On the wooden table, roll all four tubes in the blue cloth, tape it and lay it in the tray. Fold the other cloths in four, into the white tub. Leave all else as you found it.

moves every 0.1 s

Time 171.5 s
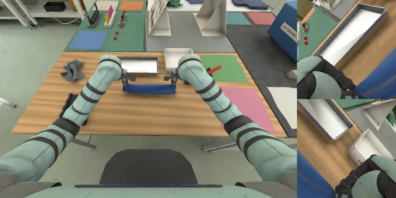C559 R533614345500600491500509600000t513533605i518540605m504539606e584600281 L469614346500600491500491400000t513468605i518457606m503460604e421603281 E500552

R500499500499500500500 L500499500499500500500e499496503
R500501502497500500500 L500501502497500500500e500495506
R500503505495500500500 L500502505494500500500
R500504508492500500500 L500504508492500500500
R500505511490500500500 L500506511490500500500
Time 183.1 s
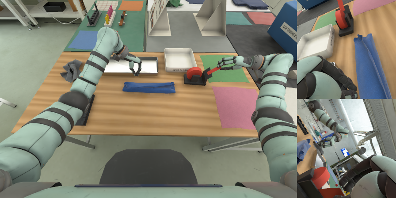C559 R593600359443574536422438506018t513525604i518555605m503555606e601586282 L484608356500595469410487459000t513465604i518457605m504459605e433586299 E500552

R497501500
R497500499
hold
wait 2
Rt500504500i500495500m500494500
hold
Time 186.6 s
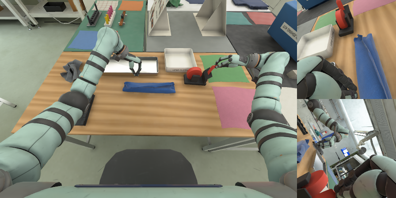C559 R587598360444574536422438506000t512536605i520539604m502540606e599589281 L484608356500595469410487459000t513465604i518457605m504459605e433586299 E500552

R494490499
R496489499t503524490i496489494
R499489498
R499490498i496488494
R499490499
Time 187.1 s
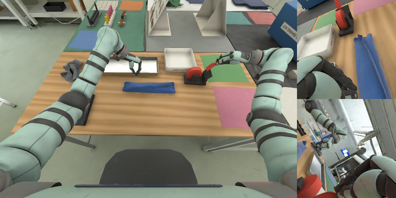C559 R586593360444574536422438506000t511536605i519539605m502540606e598589282 L484608356500595469410487459000t513465604i518457605m504459605e433586299 E500552

R499492499
R499494499
R499495499
hold
hold
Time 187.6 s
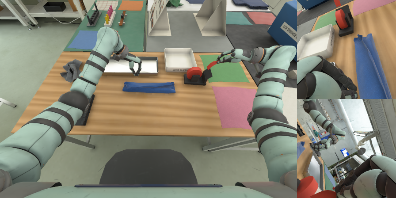C559 R586591360444574536422438506000t511537605i519539605m502540606e599588282 L484608356500595469410487460000t513465604i518457605m504459605e433586299 E500552

hold
hold
hold
R496497498499502500500
R493496496498504500500
R489496494497506500500
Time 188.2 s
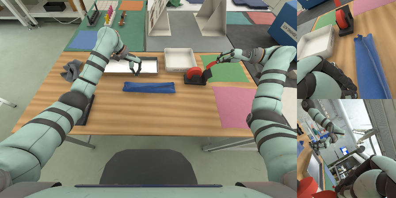C559 R585591359445575537422438509000t511537605i519539605m502540606e598590281 L484608356500595469410487460000t513465604i518457605m504459605e433586299 E500552

R485496493496508500500
R482494492495511501500
R479494491495512501500
R478494491494513501500
R478494491494513501500e486516489
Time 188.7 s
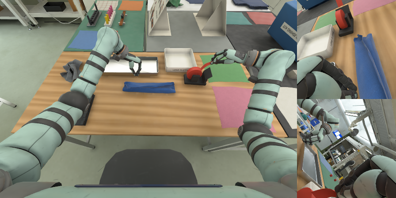C559 R575589356452578540427440532000t511537605i519539605m502540606e594601272 L484608356500595469410487460000t513465604i518457605m504459605e433586299 E500552

R479494491494512501500e486514491
R478493491494512501500
R478494492494512501500
R478495492494513500500
R478496493494513500500
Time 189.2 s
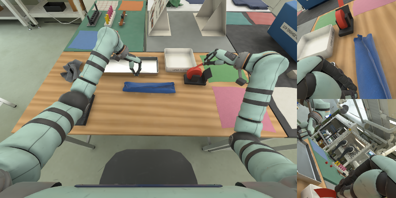C559 R564587352462583541438444556000t511537605i519540605m502540606e588608267 L484608356500595469410487460000t513465604i518457605m504459605e433586299 E500552

R477497493495513501500e483509496
R474499492498513501500e475513493
R471501491501513501500
R470502491502514501500e476514486
R470503492502514501500e484511484
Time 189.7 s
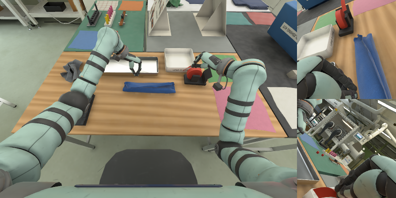C559 R550587348472583547456445571000t511537605i519540605m502540606e576615261 L484608356500595469410487460000t513465604i518457605m504459605e433586299 E500552

R470504493503514501500e486509484
R469505493503514500500e484508485
R469505493503514500500e483507487
R470505493503514501500e482505489
R470505493503514501500e481504491
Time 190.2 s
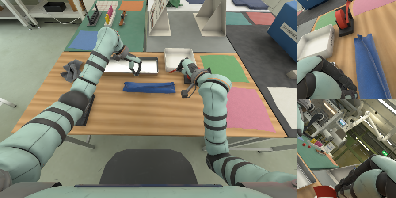C559 R533591345484580558478440577000t511538605i519540605m502540606e566620253 L484608356500595469410487460000t513465604i518457605m504459605e433586299 E500552

R470505493503514501500e481503494
R471506494503514501500e482502497
R472507495503514500500e484500500
R473508495503513498500e489498504
R474509495504511495500e493497507
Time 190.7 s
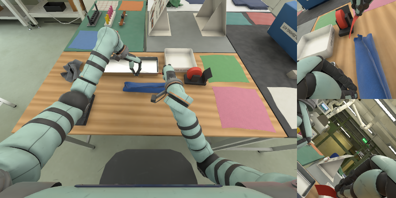C559 R517595343501577564498436577000t512537605i519540605m502539606e557620252 L484608356500595469410487460000t513465604i518457605m504459605e434586299 E500552

R475511496505510493500e493497509
R476513496506509492500e492497510
R479513497506508491500e488498507
R481512497505508492500e485498504 L500498499
R485510497504506494500e487497504
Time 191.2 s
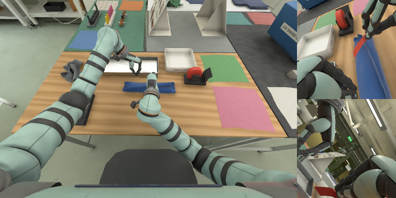C559 R505602341523568570501428570000t512538605i519541605m502539606e551619255 L484608356500595469410487459000t513465604i518457605m504459605e434586299 E500552

R489506498503504495500e492497506
R493504498502503496500e495497507
R496502498501502498500e498497506
Re500498505
hold
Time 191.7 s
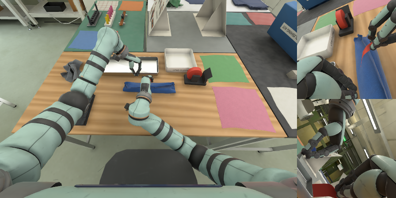C559 R502605341531563571500425567000t512538605i519541605m502539606e549618257 L484608356500595469410487460000t513465604i518457605m504459605e434586299 E500552

hold
hold
hold
hold
hold
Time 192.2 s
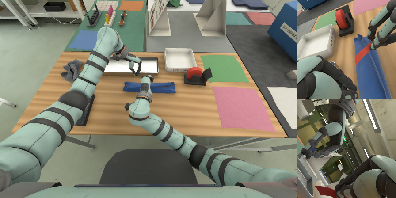C559 R502605341531564571500426567000t512538605i519541605m502539606e549618257 L484608356500595469410487460000t513465604i518457605m504459605e434586299 E500552

Rt503522491
hold
hold
hold
hold
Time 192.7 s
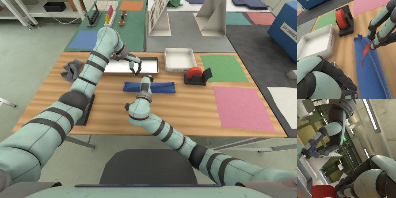C559 R502605341531564571500426567000t512538605i519541605m502539606e549618257 L484608356500595469410487459000t513465604i518457605m504459605e434586299 E500552

hold
hold
R501500499 L501499499
R501501500500501500500e502498505 L503499499
R500502500500502500500e501498507 L506500498
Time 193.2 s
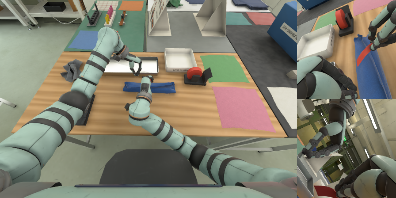C559 R502605341532564570501426567000t512538605i519541605m502539606e550618258 L484608356500595469410487460000t513465604i518457605m504459605e434586299 E500552

R500502499500502500500e500498506 L508501498
R501503499501503500500e500498505 L509501498
R501504500501503500500e499498504 L510501498
R500505500500503500500e498498504 L510502498
R500505499500503500500e498498505 L511502498
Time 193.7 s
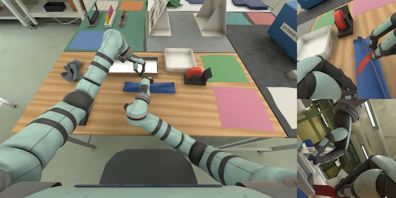C559 R502608341535563569504425566000t512538605i519541605m502539606e549617260 L489610356500595469410487460000t513465604i518457605m504459605e437586299 E500552

R500504499501503500500e498498505 L511501498
R500504500501503500500e497498504 L510502498
R500505500500503500500e497498504 L510502498e504497502
R500506499500503500500e498498504 L510503498e502496503
R500506499e500498504 L508503498
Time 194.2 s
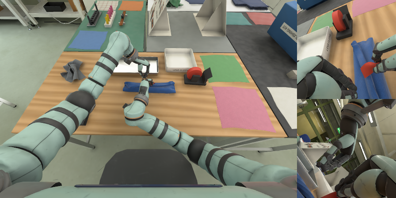C559 R502612341540562567508425565000t512539605i519541605m502539606e548616262 L495612355500595469410487460000t513465604i518457605m504459605e439586299 E500552

R500507500e502498505 L506503497
R501506500e503498505 L505503497
R501504500e503499505 L504503498e500498502
R500502499e501499503 Le497496503
R500501499 L501500499
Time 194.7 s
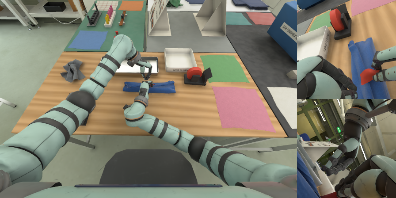C559 R502615342540562567508425565000t512539605i519541605m502539606e549615264 L497614355500595469410487460000t513465604i518457605m504459605e439586299 E500552

L501499498
hold
hold
hold
hold
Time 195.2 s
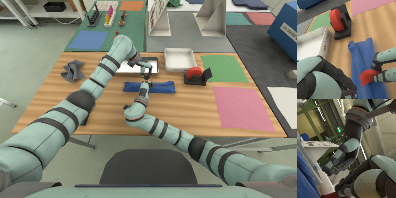C559 R502616342540562567508425565000t512539605i519541605m502539606e549615264 L497615355500595469410487460000t513465604i518457605m504459605e439586299 E500552

hold
R501499499 L501498499
R502499499
hold
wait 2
R500498499
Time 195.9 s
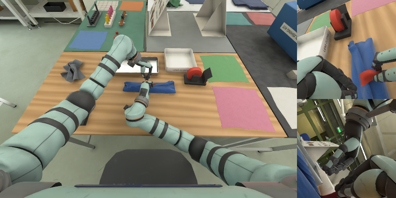C559 R502616342540562567508425565000t512539605i519541605m502539606e550615264 L497615355500595469409487460000t513465604i518457605m504459605e439586299 E500552

R500496499
R500493499
R500491498
R501489498
R501489498
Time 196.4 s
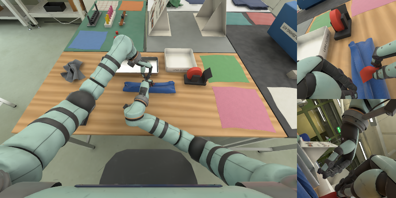C559 R502612341540563567508425565000t512539605i519541605m502539606e549615264 L497615355500595469409487460000t513465604i518457605m504459605e439586299 E500552

R500490498
R500492499
R501495499
R501496499
hold
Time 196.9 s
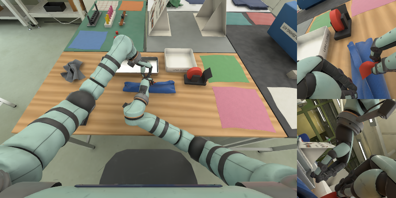C559 R502609341540563567508425565000t512539605i519541605m502539606e549615264 L497615355500595469409487460000t513465604i518457605m504459605e439586299 E500552

R500498499
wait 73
R500499498
R500499496
R501499494
R501499493
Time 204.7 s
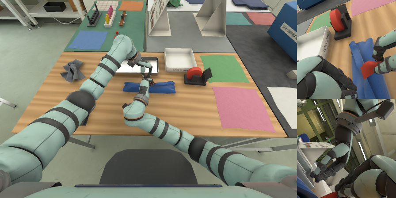C559 R502609340540562567508425565000t512538605i519541605m502539606e549615263 L497615355500595469409487460000t513465604i518457605m504459605e439586299 E500552

R500499492
R500500490
R500501490
R501502490
R501502491
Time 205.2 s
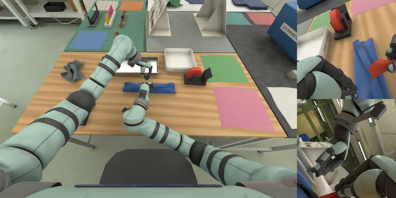C559 R502610335540563567508425565000t512538605i519541605m502539606e550617260 L497615355500595469409487460000t513465604i518457605m504459605e439586299 E500552

R500502491e502501498
R500503492
R501503493
R500502493
R500501494
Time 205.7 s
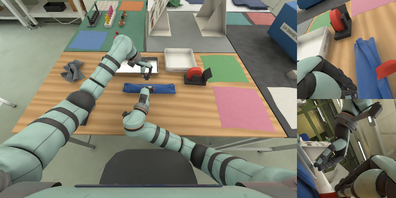C559 R502613332540562567508425565000t512538605i519541605m502539606e550618258 L497615355500595469409487460000t513465604i518457605m504459605e439586299 E500552

hold
R500499498
hold
hold
hold
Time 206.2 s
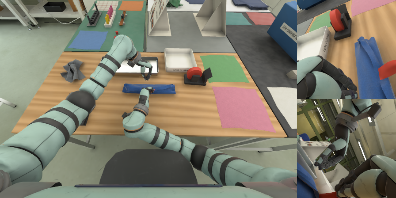C559 R502613331540562567508425565000t512538605i519541605m502539606e551618257 L497615355500595469409487460000t513465604i518457605m504459605e439586299 E500552

hold
hold
hold
hold
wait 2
L501499498
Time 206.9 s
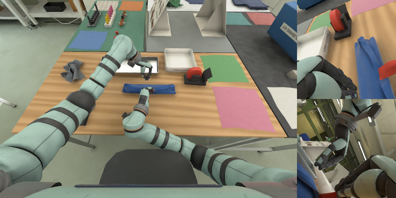C559 R502613331540562567508425565000t512538605i519541605m502539606e550618257 L497615355500595469409487460000t513465604i518457605m504459605e439586299 E500552

L502499497
L504500495
L505501493
L506501492
L507502491
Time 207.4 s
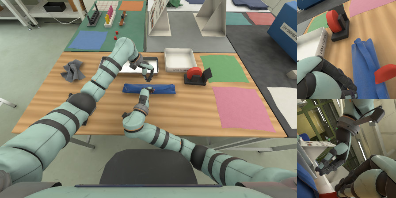C559 R502613331540562567508425565000t512538605i519541605m502539606e550618257 L500616352500595469410487459000t513465604i518457605m504459605e440587298 E500552

L508502490
L507502491
L506503491
L506505492
L505506494e499501500
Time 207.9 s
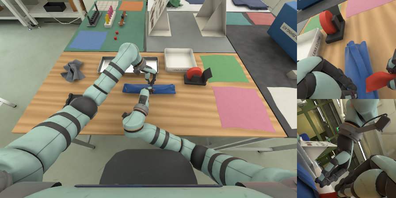C559 R502613331540562567508425565000t512538605i519541605m502539606e550618257 L503619348500595469410487459000t513465604i518457605m504459605e440591296 E500552

L503506495e496499501
L501506496e496499501
L501504497e498499501
L501502498m500502499e500499501
R501499499 L501501499t501488496i499508497m500505498
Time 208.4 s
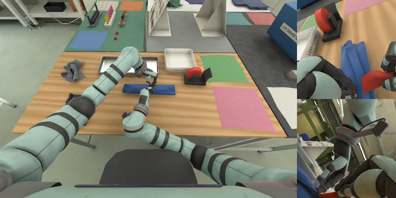C559 R502613331540562567508425565000t512538605i519541605m502539606e551618257 L504622347500595469409487460000t513465604i518457605m503460605e438591296 E500552

L500500499t502479490i499514493m501508496
Lt503476488i498517492m501508496
hold
Lm499506496
hold
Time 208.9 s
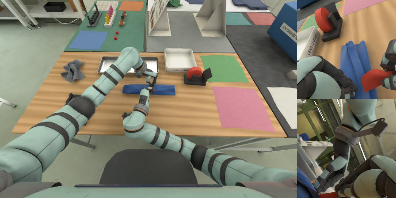C559 R502613331540562567508425565000t512538605i519541605m502539606e551618257 L504622347500595469409487460000t512461603i518458605m504462604e438591296 E500552

hold
L500499498501500500500t503486494i498511495m500503498
L501499498502500500500t501494497i499505497m500500499
L501500497505500500500t500502500i499500500m500498501
L501501497507500500500i500501500
L501501497507500500500
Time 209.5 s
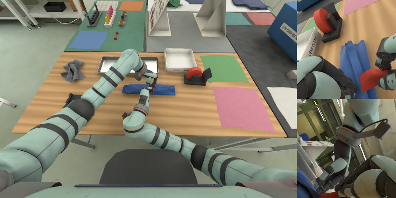C559 R502613331540562567508425565000t512538605i519541605m502539606e551618257 L504623346500597476409490459000t512463603i518456606m503460605e437593294 E500552

L501500497506500500500t500496498i500505498m500503499
L501500497504501500500t502486494i499511495m500506498
L501500498502500500500t503477488i498517491m501508496
L500499499501500500500m501507496
Li497514492
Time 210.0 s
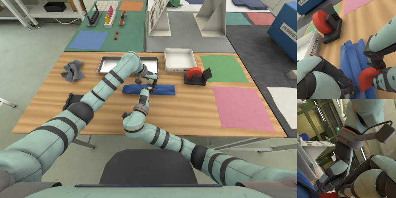C559 R502613331540562567508425565000t512538605i519541605m502539606e551618257 L505623346500598482409493459000t512459602i518459604m503462604e436595293 E500552

L500499499t504481490i498515492m501507496
hold
hold
hold
R500499498
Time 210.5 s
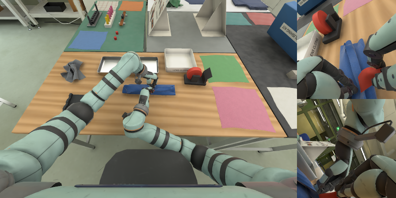C559 R502613331540562567508425565000t512538605i519541605m502539606e551618257 L505624346500598482409493459000t512457601i518460604m503462604e436595293 E500552

hold
R500498497
R500498495 Lt504484491
R500498494
R500497494
